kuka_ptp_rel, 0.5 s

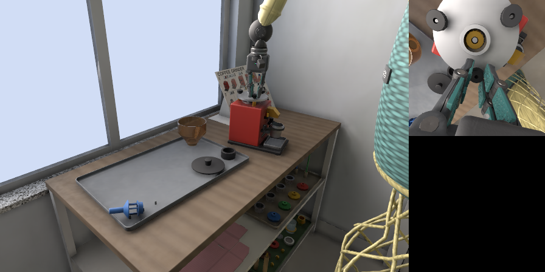R joints 146 27 -12 123 -42 -22 97, 562 -440 1030, 0 0 -100, -99 -12 0, 20. Torso joints 788. Base. Camera 301 628 1327, 38 -83 -42, -91 -42 1

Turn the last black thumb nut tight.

PTP_REL {A1 1.74, A2 6.48, A3 3.33, A4 0.01, A5 -13.19, A6 -5.47, A7 -23.81}
GRIP(34.9)
